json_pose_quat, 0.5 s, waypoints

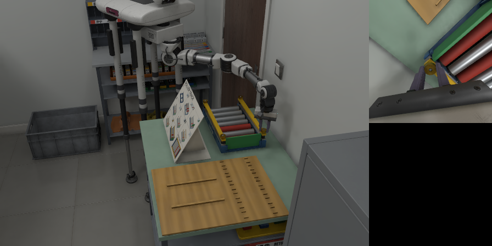R 919 60 110, 0 0 -100, -87 -48 0, 27. Base. Camera 1837 -1281 1169, -64 55 -54, 66 75 -2
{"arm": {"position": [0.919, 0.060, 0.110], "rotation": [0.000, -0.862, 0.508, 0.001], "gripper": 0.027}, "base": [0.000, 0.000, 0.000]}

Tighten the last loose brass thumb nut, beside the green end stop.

{"arm": {"rotation": [0.000, -0.862, 0.506, 0.001], "gripper": 0.038}, "base": [0.000, 0.000, -0.001]}
